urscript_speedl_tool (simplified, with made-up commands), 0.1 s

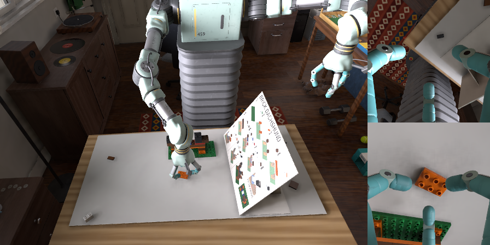R -45 867 614, 0 100 0, -97 0 25, 48, tips 0 -32 133, 27 16 133, -27 16 133. L 518 561 763, 0 100 0, -27 0 -96, 69, tips 0 43 146, 37 -21 146, -37 -21 146. Base. Camera 906, -4 68 73, 100 5 0

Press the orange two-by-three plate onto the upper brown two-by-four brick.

right: speedl(in_tool([0.000, 0.010, 0.070, 0.00, 0.00, 0.00]), a=5)
right: rq_move(169)
right: set_thumb([0.000, 0.000, 0.000])
right: set_index([0.000, 0.000, 0.000])
right: set_middle([0.000, 0.000, 0.000])
left: speedl(in_tool([0.000, 0.000, 0.000, 0.00, 0.00, 0.00]), a=5)
left: rq_move(130)
left: set_thumb([0.000, 0.000, 0.000])
left: set_index([0.000, 0.000, 0.000])
left: set_middle([0.000, 0.000, 0.000])
set_base([0.000, 0.000, 0.00])
